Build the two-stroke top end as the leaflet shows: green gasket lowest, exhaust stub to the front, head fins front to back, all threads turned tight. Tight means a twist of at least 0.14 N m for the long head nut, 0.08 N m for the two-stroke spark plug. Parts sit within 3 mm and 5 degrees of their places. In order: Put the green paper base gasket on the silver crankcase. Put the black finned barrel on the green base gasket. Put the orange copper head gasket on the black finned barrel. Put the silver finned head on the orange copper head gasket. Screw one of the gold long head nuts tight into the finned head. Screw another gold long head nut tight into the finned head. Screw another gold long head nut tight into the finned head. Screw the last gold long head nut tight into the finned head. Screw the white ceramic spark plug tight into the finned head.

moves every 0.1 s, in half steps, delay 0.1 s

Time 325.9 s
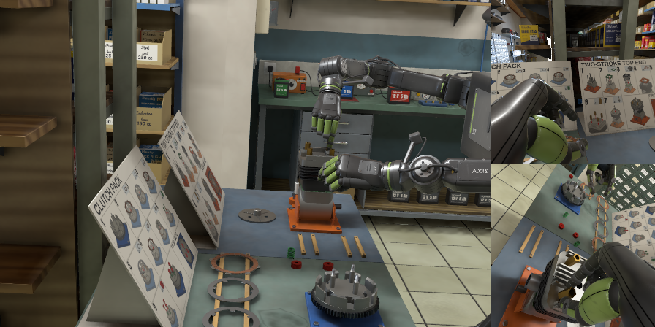C516 R567596656499600501484500401003t515533624i516559627m506544574r490540566l478539560e612556740 L555597570454562563586549515015t515474624i515432625m506457574r490460566l479461560e666569513

R502498502500530500500t501508497i502488496m500500499r500500499l501500499
R502498504500566502500t502516494i504480493m500500497r500500497l501500497e516464520
R504498504500582502500t503523491i505475490
R504496504500584500500m501500497r500500497l501500497
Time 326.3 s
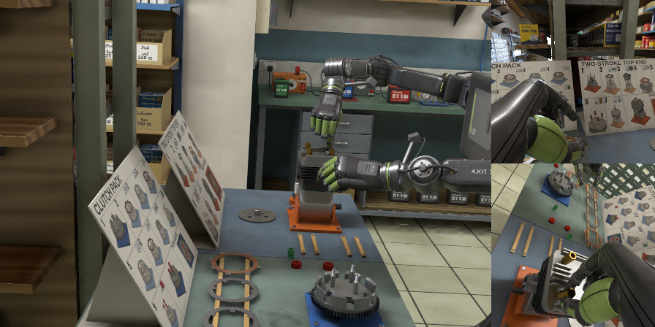C516 R566597655500600501463501407001t515534624i517557626m506544573r490540565l479539558e614553742 L554598570454563563586549515015t515474624i515432625m506457574r490460566l479461560e666569513

R504496504498586500500m501500497r500500497l501501497
R502498504498586500500m500500497r500500497
R504498504500588500500m500500497r500500497l500500498e486462456
R504496504502590500500t504520492i504477490l500500498
